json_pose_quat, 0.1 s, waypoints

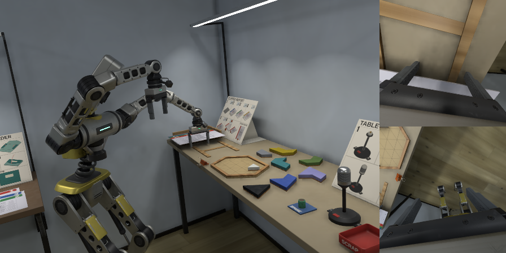R 401 38 357, 0 0 -100, 0 -100 0, 110. L 300 667 27, 0 0 -100, -71 -70 0, 110. Base. Camera 1145 -1191 599, -43 88 -22, 90 41 -11
{"right": {"position": [0.401, 0.038, 0.357], "rotation": [0.001, -1.000, 0.000, 0.000], "gripper": 0.110}, "left": {"position": [0.300, 0.667, 0.027], "rotation": [0.002, 0.922, -0.387, 0.000], "gripper": 0.110}, "base": [0.000, 0.000, 0.000]}

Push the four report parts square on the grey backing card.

{"right": {"position": [0.401, 0.038, 0.358]}, "left": {"position": [0.257, 0.713, 0.027], "rotation": [-0.007, 0.921, -0.389, 0.000]}}
